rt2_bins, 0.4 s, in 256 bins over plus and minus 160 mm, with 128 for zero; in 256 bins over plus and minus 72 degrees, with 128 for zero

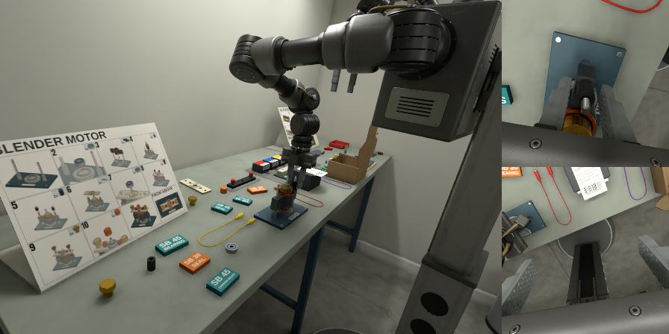R 376 -94 429, 0 0 -100, 0 -100 0, 110. L 362 124 100, 0 0 -100, -98 -19 0, 31. Base. Camera -152 878 447, 66 -68 -32, -68 -72 11

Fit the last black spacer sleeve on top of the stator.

0 128 128 128 128 128 128 0 128 129 146 128 128 128 161 128 128 128
